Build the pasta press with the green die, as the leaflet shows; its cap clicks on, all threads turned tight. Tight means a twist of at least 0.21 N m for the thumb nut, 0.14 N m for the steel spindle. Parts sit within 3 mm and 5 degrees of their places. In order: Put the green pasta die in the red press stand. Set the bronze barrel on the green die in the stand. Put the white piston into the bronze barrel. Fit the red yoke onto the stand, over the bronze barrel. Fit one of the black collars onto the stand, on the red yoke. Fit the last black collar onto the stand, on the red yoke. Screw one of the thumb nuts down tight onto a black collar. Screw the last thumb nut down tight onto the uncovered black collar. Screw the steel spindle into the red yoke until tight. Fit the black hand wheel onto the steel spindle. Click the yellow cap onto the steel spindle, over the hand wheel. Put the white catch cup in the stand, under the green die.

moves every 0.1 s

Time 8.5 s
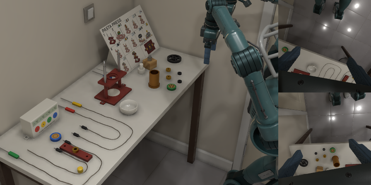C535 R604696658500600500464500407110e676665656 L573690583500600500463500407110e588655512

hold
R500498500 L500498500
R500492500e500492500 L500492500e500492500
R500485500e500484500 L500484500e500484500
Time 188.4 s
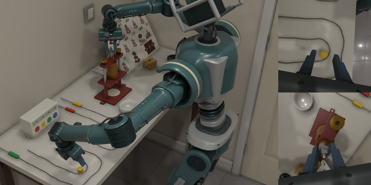C535 R467732664500600499401499489027e539678686 L441780525523594525575500434040e487698476

R499501499500556500500
R499501499500556500500e499493497
R498501499500556501500
R498501499500556501500
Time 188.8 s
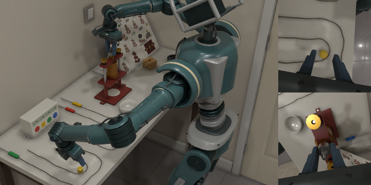C535 R468733664500600499430501572027e539676685 L441780525523594525575500434040e487698476

R498501499500556501500
R498501499500556501500
R497501499500555501500
R497501499500556501500e500492496
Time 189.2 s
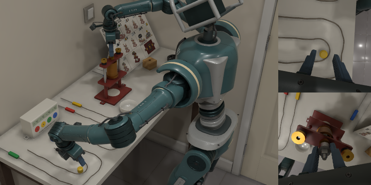C535 R468733664500600498493501600027e539674684 L441780525523594525575500434040e487698476

R497501500500556501500
R497501500500555501500
R498501500500556501500
R498501500500556500500
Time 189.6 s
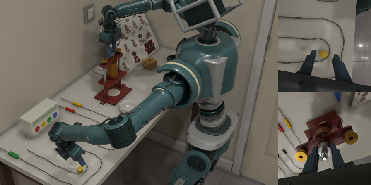C535 R468733664500600498567502574027e540671683 L441780525523594525575500434040e487698476

R498501501500556500500
R498501501500556501500e500490495
R498501501501556500500
R498501501501555500500
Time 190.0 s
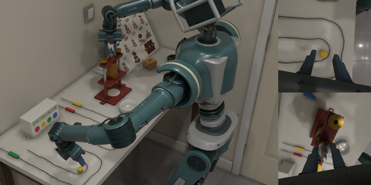C535 R467733664500600498600500493027e539668681 L441780525523594525575500434040e487698476

R499501501500556500500
R499501501500556500500
R499501501501552500500
R499501501500533500500
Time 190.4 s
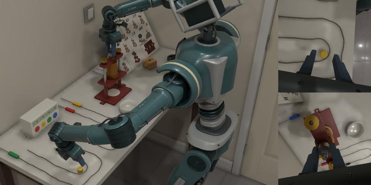C535 R467734664500600498568499427027e539665679 L441780525523594525575500434040e487698476

R500500501500513500500
hold
hold
R500500501500500500510
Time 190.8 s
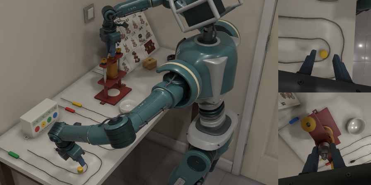C535 R467734664499600498564499423028e539664679 L441780525523594525575500434040e487698476

hold
hold
hold
R500500500500496500500
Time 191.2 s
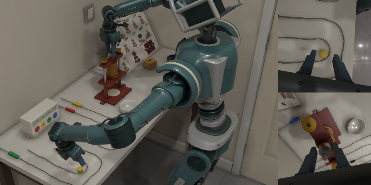C535 R467734664499600498564499423037e539664679 L441780525523594525575500434040e487698476

R500500500500478500500
R500500500500458500500
R500501500500447500500
R500500500500444500500
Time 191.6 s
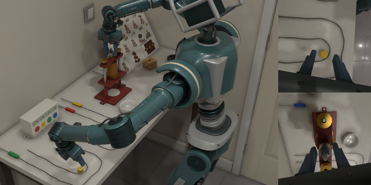C535 R467734664500600498596500474037e539667681 L441780525523594525575500434040e487698476

R500500499500444500500
R500500499500444500500e500505503
R500500500500445500500
R499500500500444501500
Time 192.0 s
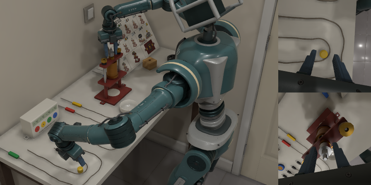C535 R467734664500600498586501551037e539670682 L441780525523594525575500434040e487698476

R500501500500445500500
R500500500500444500500
R500500500500444500500
R500500500500445500500
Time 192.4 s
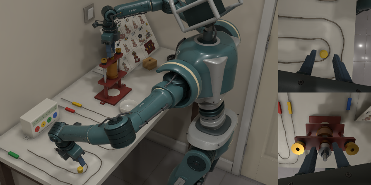C535 R467734664499600498531502595037e539673684 L441780525523594525575500434040e487698476

R500500500500445500500
R499500500500444500500
R500500500500444500500e500503501
R500500500500444500500
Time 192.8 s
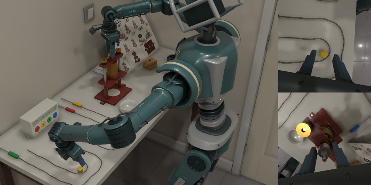C535 R467734664500600499454501589037e539676685 L441780525523594525575500434040e487698476

R500500500500444500500
R500500500500445500500
R500500500500444500500
R500500500500445500500
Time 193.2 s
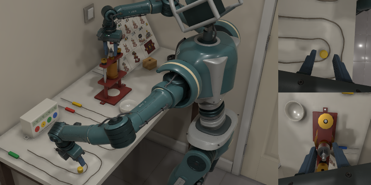C535 R467734664499600499402500518037e539678685 L441780525523594525575500434040e487698476

R500501500500445500500
R500500500500444500500
R500500500500444500500e499501500
R500500500500444500500
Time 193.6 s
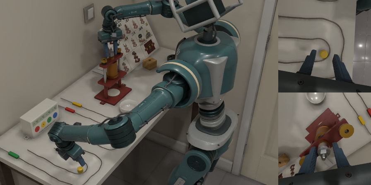C535 R467734664499600498419498442037e539680686 L441780525523594525575500434040e487698476

R500500499500444500500
R500500499500448500500
R500500500500467500500
R500500501500487500500
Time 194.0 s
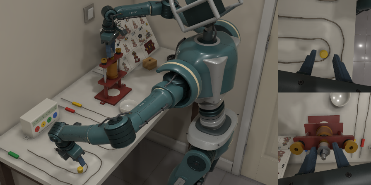C535 R467734664499600498464498407037e539681686 L441780525523594525575500434040e487698476

hold
R500500500
R500500500500501500479
hold
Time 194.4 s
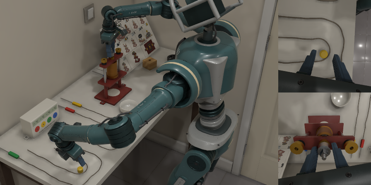C535 R467734664499600498466498406029e539681686 L441780525523594525575500434040e487698476

hold
hold
R500500499500503500500
R500500499500521500500
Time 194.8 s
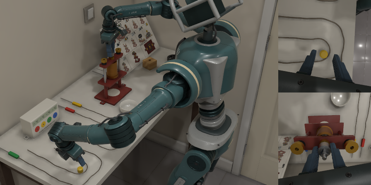C535 R467734664499600498461498408027e539681686 L441780525523594525575500434040e487698476

R500500499500541500500
R500500499500551500500
R500500499500553500500
R499500499500554500500e500494498
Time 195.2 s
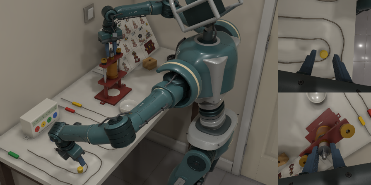C535 R467734664499600498410499457027e539680686 L441780525523594525575500434040e487698476

R499500498500553500500
R499500498500553500500
R499500498500554500500
R499500498500554500500
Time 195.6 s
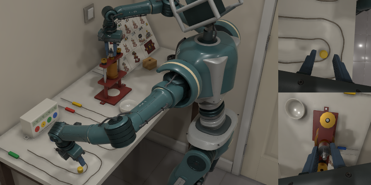C535 R468734664500600499405500533027e539678686 L441780525523594525575500434040e487698476

R498501498500554500500e500493497
R498501498500553500500
R498501498500553501500
R497501499500553501500
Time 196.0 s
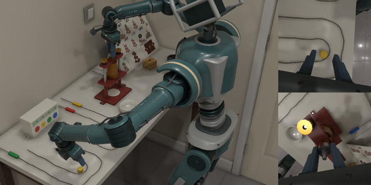C535 R468734664500600499455501589027e539676685 L441780525523594525575500434040e487697476

R497501499500554501500
R497501499500554501500
R497501499500554501500
R497501500500553501500e500491496
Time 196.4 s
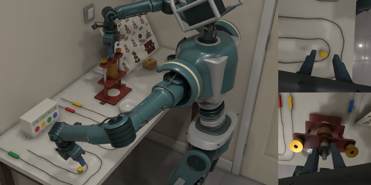C535 R468735664500600498530501595027e539674684 L441780525523594525575500434040e487697476

R497501500500553501500
R497501500500554501500
R497501501500554501500
R497501501501554501500
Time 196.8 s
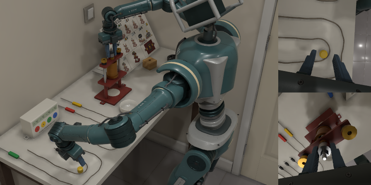C535 R468735664500600498588501547027e539671683 L441780525523594525575500434040e487697476

R498501501501553501500
R498501501501554501500
R498501501500554500500
R499501501500554500500e500490494
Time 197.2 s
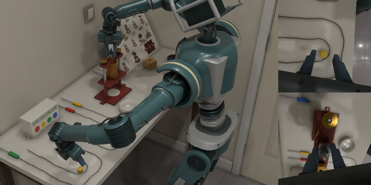C535 R467735664500600498598500482027e539669681 L441780525523594525575500434040e487697476

R499501501500552500500
R499501501500544500500
R499501501500533500500
R500500501500519500500
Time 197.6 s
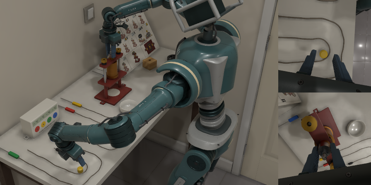C535 R467735664499600498566499425027e539665679 L441780525523594525575500434040e487697476

R500500501
hold
hold
R500500501500501500512
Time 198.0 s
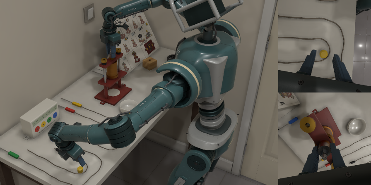C535 R467735664499600498565499424027e539665679 L441780525523594525575500434040e487697476

hold
hold
hold
R500495499
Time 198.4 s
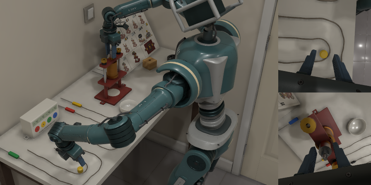C535 R467735664499600498564499423039e539665679 L441780525523594525575500434040e487697476

R500485499
R500475500500499500540
R501469501501498500540
R507474507501493500540
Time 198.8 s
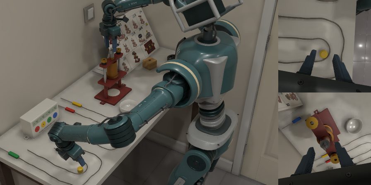C535 R467726664499600499565499424048e541661678 L441780525523594525575500434040e487697476

R516488516500484500540
R524500525499475499540
R528505530500469499538
R530506532500466499500
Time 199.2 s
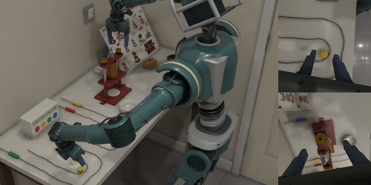C535 R478724675500600499589500454088e549661687 L441780525523594525575500434040e487697476

R531507532500465499500
R531508532500465499500
R531510531500465499500
R530512531500465499500
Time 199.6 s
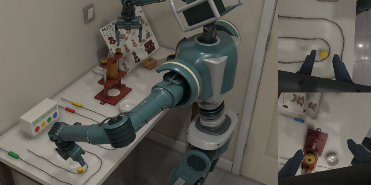C535 R491728688500600499600500503104e562664698 L441780525523594525575500434040e487697476

R529516530500466499500
R528519529500466499500e528512515
R527522528500465499500
R526522528500465500500
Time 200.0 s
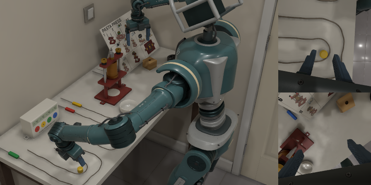C535 R503736700501600500586499551104e574670705 L441780525523594525575500434040e487698476

R527523528500465500500
R528523528500465499500
R527523528500466499500
R526523528500466499500
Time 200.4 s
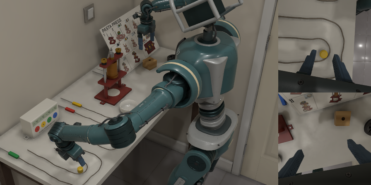C535 R514746712501600500551499586104e586677709 L441780525523594525575500434040e487698476

R526523528500465500500e524513505
R527523527499465500500e524510503
R527523527499465500500e521513503
R526523528500465499500e520514502
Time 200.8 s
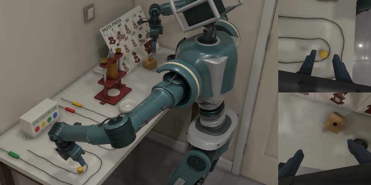C535 R524755722500600500509500600104e596683711 L441780525523594525575500434040e487698476

R526523528500466500500e519513501
R527523528500465500500
R527523528500465500500
R527523528500465499500
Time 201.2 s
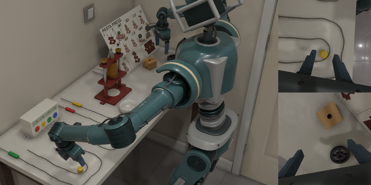C535 R536764733500600500460500592104e604688711 L441780525523594525575500434040e487698476

R526523528499465499500
R526523527499465500500
R526523527500465500500
R526523527500466500500
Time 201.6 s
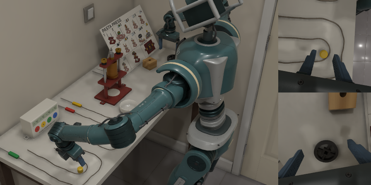C535 R547774745500600500421500561104e608693711 L441780525523594525575500434040e487698476

R525522526499467500500
R521519522499472500500e498504499
R515515515500479500500
R508509509501487500500
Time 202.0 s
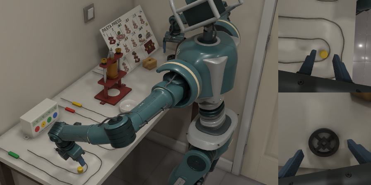C535 R556782754500600500403500525104e608695711 L441780525523594525575500434040e487698476

hold
hold
R500500500500500500500
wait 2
R500512500
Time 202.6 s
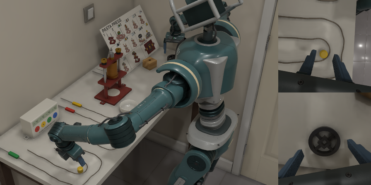C535 R557783755500600500402500521104e608696711 L441780525523594525575500434040e487698476

R501523500
R501526500
R499522500
R499513500
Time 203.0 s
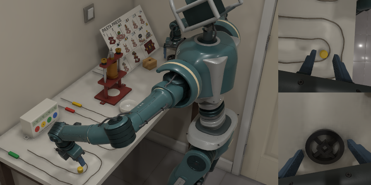C535 R557793755500600500402500521104e604699711 L441780525523594525575500434040e487698476

hold
hold
R500501501500500500475
hold
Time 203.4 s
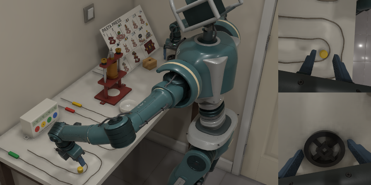C535 R557794755500600500402500521104e603700711 L441780525523594525575500434040e487698476

hold
hold
hold
hold
R501499500
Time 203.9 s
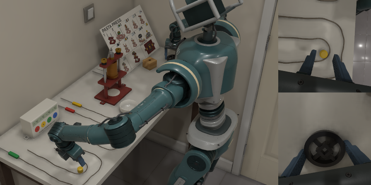C535 R557794756499600500402499521087e603700711 L441780525523594525575500434040e487698476

R501489500
R499477499
R493465493
R486461486500501500500
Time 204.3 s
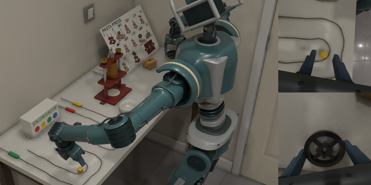C535 R555783754499600500402499521087e607697711 L441780525523594525575500434040e487698476

R477464477500503500500
R471469470500504499500
R467472466500503499500
R467473465500503500500
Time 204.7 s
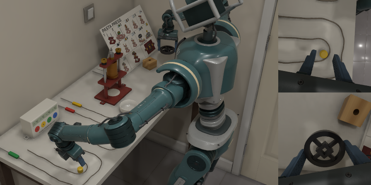C535 R543770741500600500403500525087e607693711 L441780525523594525575500434040e487698476

R467473466499504501500
R467473466499504500500
R467473466500503500500
R467473466500503500500
